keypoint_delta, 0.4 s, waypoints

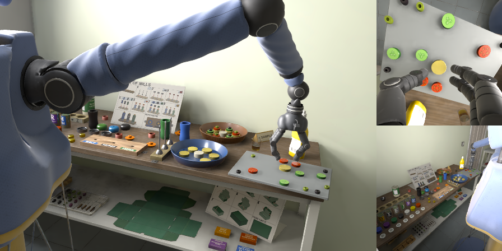R 420 500 1174, -2 100 0, -98 -2 17, 51, tips 0 -37 177, 15 36 178, -15 36 179. Base. Camera 577, 1 32 95, 100 -5 0

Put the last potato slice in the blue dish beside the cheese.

R501541498508499500500501504t500500500i500500500m500500500 B500500500
